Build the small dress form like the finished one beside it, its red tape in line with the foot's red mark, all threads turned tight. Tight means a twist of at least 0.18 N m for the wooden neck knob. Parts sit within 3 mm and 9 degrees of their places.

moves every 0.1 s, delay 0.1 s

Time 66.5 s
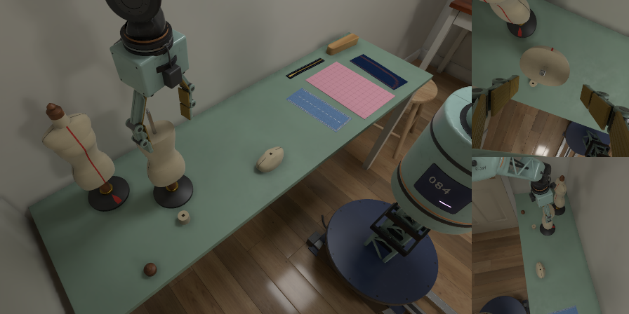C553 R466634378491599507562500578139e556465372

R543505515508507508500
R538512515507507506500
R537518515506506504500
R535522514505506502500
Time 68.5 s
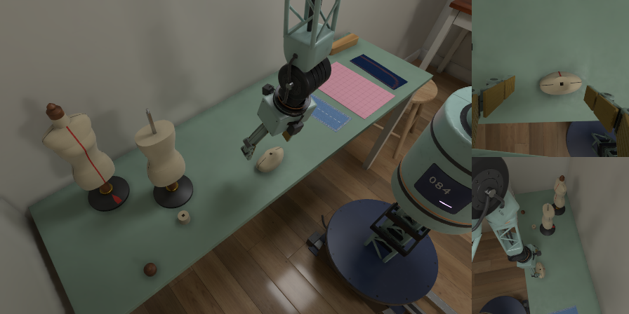C553 R531686403487597521586501550139e537486386

R513529508
R506521506500501499500
R501512503
hold
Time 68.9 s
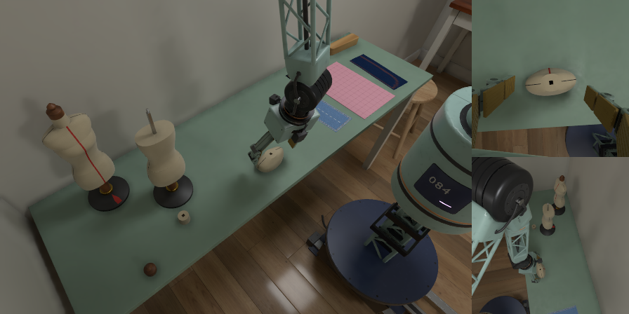C553 R534695406488597521587501549139e530496390

hold
R500499500
hold
R500504501
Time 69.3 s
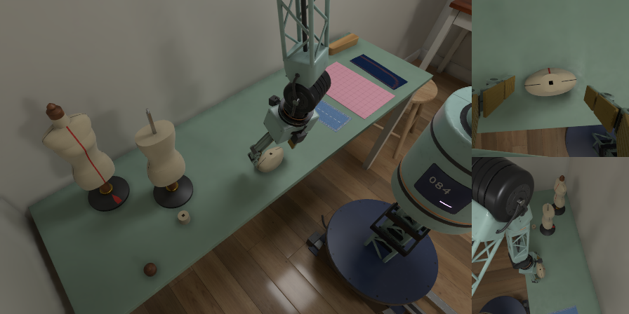C553 R534695406488597521587500548139e530496390

R499509502
R498516504
R497521505
R497522505
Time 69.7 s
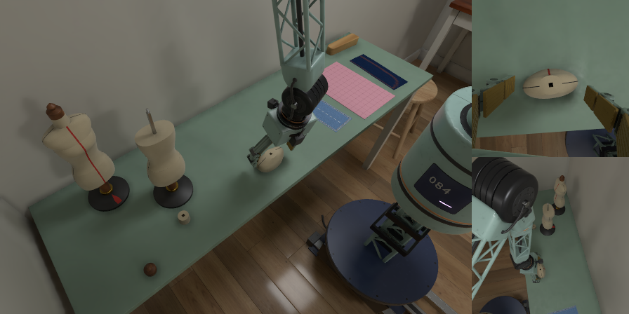C553 R533701407488597521588500548139e526502392

R498519504
R499513503
R499508502
R499504501
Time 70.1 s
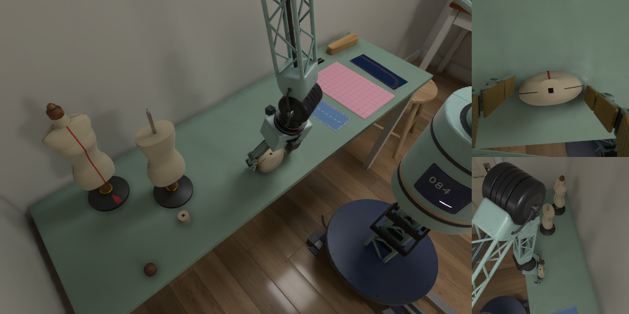C553 R533708409488597521587500548139e523509394

hold
hold
R500500500500500500465
hold
hold
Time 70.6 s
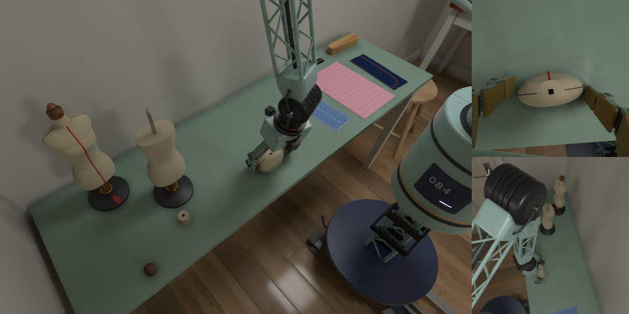C553 R532708409488597521587500548139e523510394

hold
hold
hold
hold
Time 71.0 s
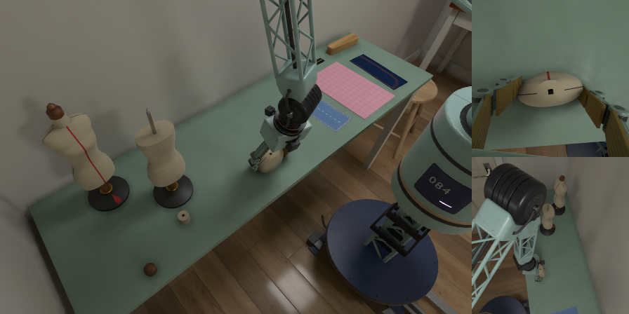C553 R532708409488597521587500548115e523509394

R500496500
R500491500
R498482499
R495473497501501500500
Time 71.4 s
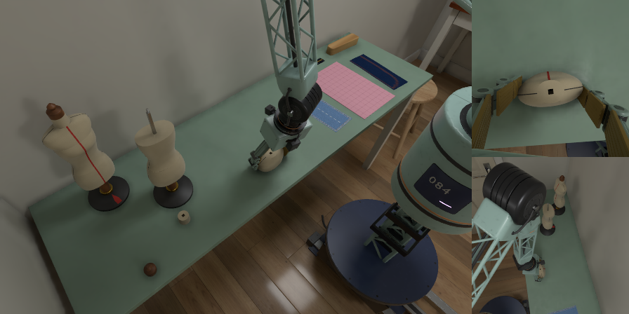C553 R532705409488597521587500548115e525505393

R489463494502501500500
R483455490503501501500
R479452488504501502500
R477452487504501502500
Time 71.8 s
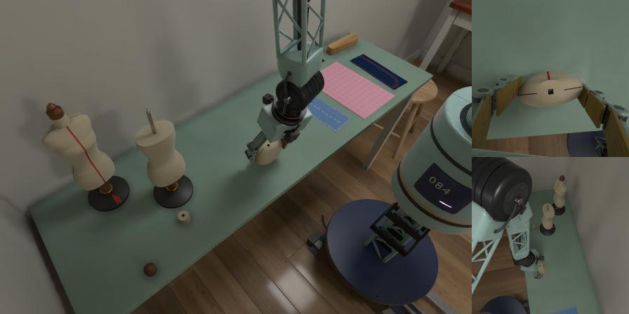C553 R527689406487596524588500547115e536487385

R477454488504500502500
R478456488504500502500
R477458488504501502500
R477458488504501502500
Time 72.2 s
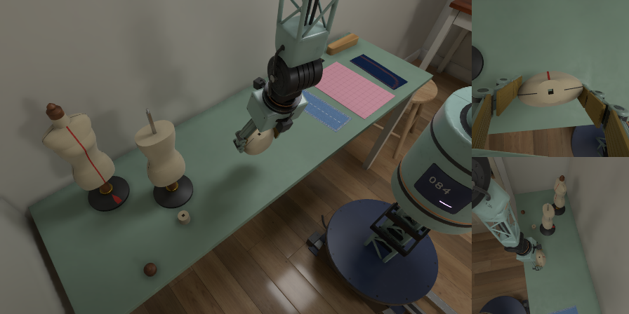C553 R518670401484594529588500547115e549472375

R477458488504501502500
R477457487504501502500
R476457487503501502500
R474456486503500501500
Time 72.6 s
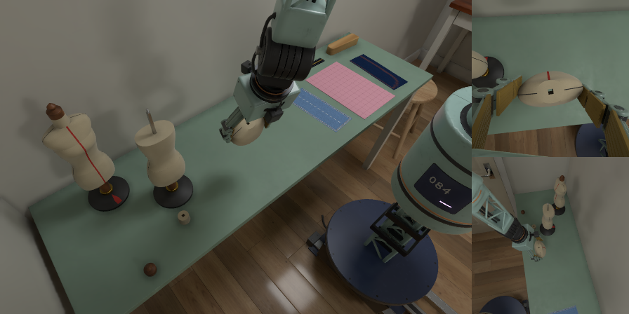C553 R508652395483592534589500545115e562461367

R472455486502500501500
R470454484501501501500
R469455484
R467458483499501500500
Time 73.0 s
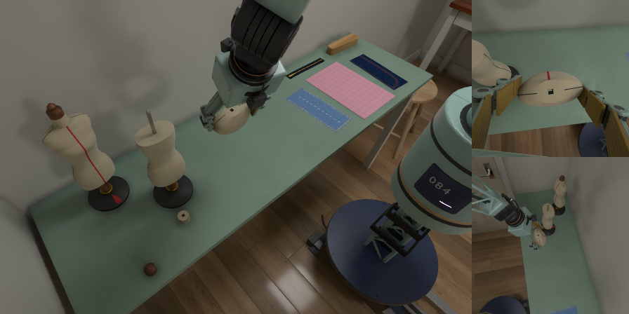C553 R496633389482592536590500544115e572453364

R465461482497501499500
R461466481493501497500
R458471481490501497500
R459478485490501497500
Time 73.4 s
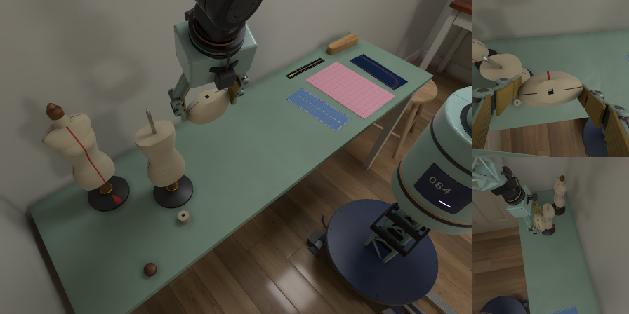C553 R482617380487594531590499543115e573452364

R464483491493500498500
R472488496496500500500
R481493500
R490497502
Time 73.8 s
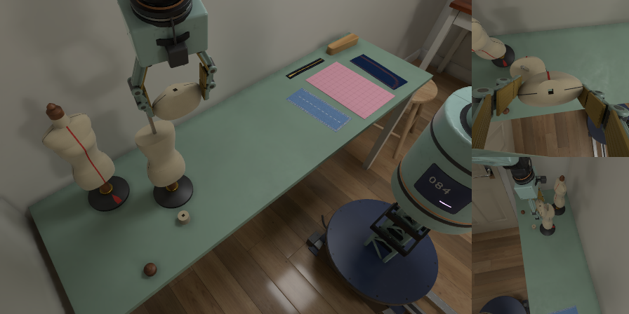C553 R468610376491597522591499542115e568456365

hold
hold
R500500500500500501500
R500500500
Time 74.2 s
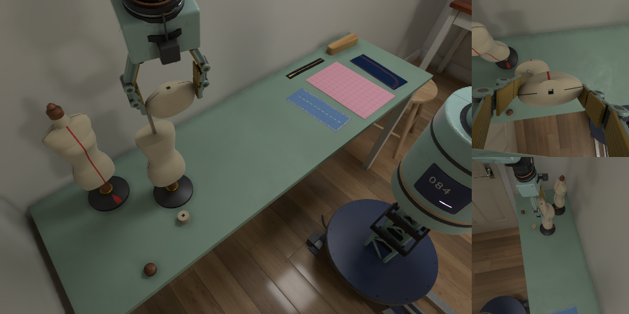C553 R467609377490597522591500542115e569455365

hold
R500500500
R494500501
R486500502
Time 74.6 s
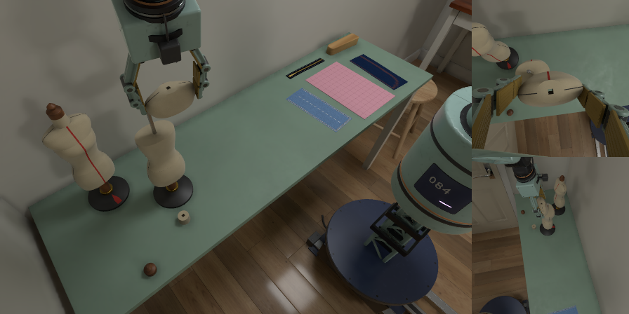C553 R466609377489597522591501542115e568456365

R478501503
R473502503
R473502503
R475502502500500501500
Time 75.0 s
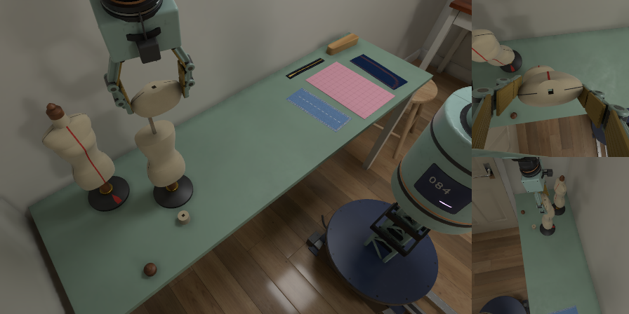C553 R456610378491597522591499542115e561461366

R483504501
R490506501
R497508501
R499509500
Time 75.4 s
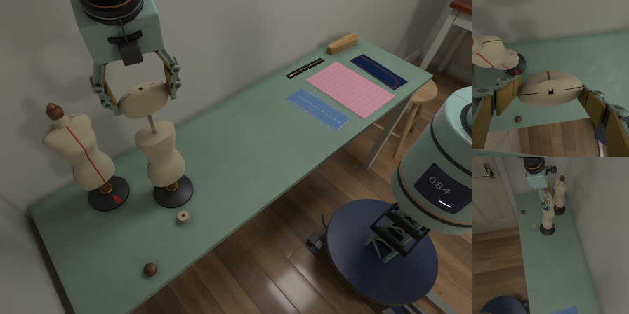C553 R451612378490597522591500542115e557465366

R500509499
R501508499
R501506500
R500506500
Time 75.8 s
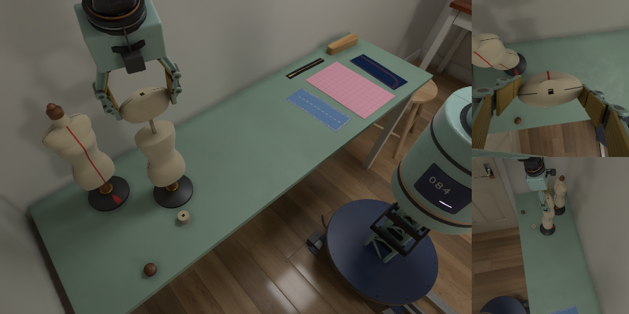C553 R451616378490597522591500542115e556466366

R499505500
R500504500
R500503500
R500502500
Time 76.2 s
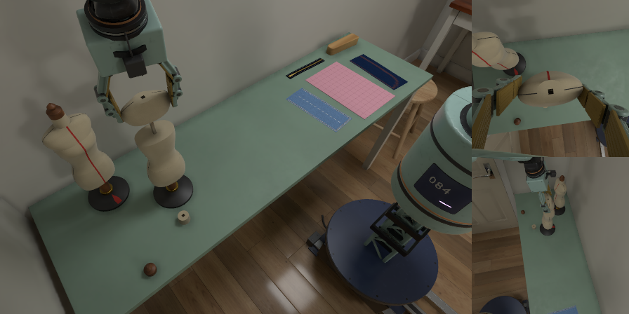C553 R451618378490597522591500542115e555467366

hold
hold
hold
R500506500
R500512500
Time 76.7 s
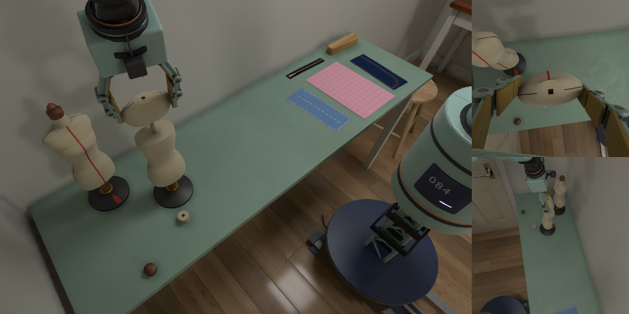C553 R451618378490597522591500542115e554467366

R500520500
R500525500
R500527500
R501527500
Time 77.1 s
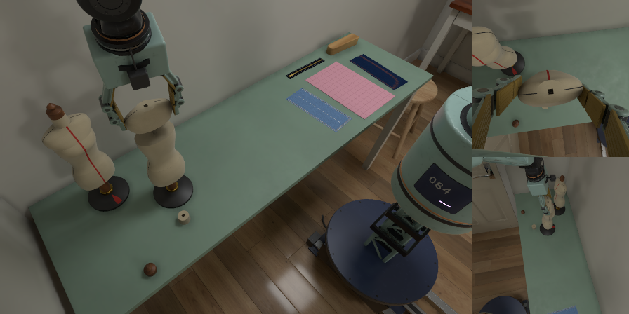C553 R450627378490597522591500542115e550471366

R501521500
R500513500
R500507500
R500504500
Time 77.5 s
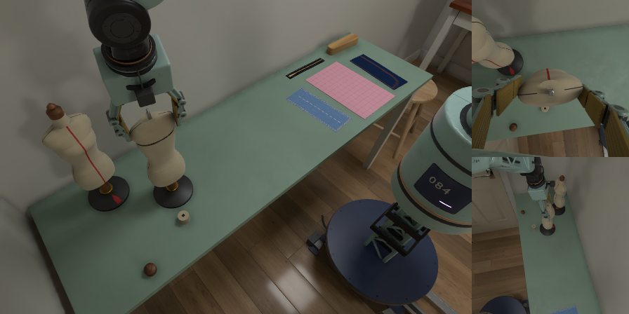C553 R451635378490597522591500542115e547474365

R500502500
R500501500500500500518
hold
hold
